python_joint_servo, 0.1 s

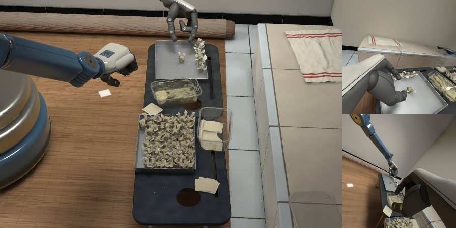R joints 83 2 -126 84 -154 -15 -128, 539 308 428, -8 41 -91, -16 89 42, 12, tips 21 42 177, 30 90 178, 2 62 106, -14 57 94, -30 56 84. L joints -25 40 35 63 114 -51 -27, 431 789 302, 44 -62 -65, -81 -58 0, 25, tips 21 -34 177, 22 -99 178, 8 -62 105, -14 -57 94, -30 -55 85. Torso joints 36. Camera 1617 -744 1525, -48 59 -64, 77 63 1
right.servo_j([1.450, 0.039, -2.199, 1.463, -2.681, -0.268, -2.242])
right.gripper.move(0.012)
right.move_thumb(0.021, 0.042, 0.177)
right.move_index(0.030, 0.090, 0.178)
right.move_middle(0.002, 0.062, 0.106)
right.move_ring(-0.014, 0.057, 0.094)
right.move_little(-0.030, 0.056, 0.084)
left.servo_j([-0.428, 0.699, 0.606, 1.100, 1.984, -0.895, -0.472])
left.gripper.move(0.025)
left.move_thumb(0.021, -0.034, 0.177)
left.move_index(0.022, -0.099, 0.178)
left.move_middle(0.008, -0.062, 0.105)
left.move_ring(-0.014, -0.057, 0.094)
left.move_little(-0.030, -0.055, 0.085)
torso.move(0.036)

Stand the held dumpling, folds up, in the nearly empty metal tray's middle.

right.gripper.move(0.013)
right.move_middle(0.001, 0.061, 0.105)
left.servo_j([-0.467, 0.734, 0.637, 1.092, 2.031, -0.926, -0.474])
left.move_index(0.021, -0.099, 0.179)
left.move_little(-0.029, -0.055, 0.085)
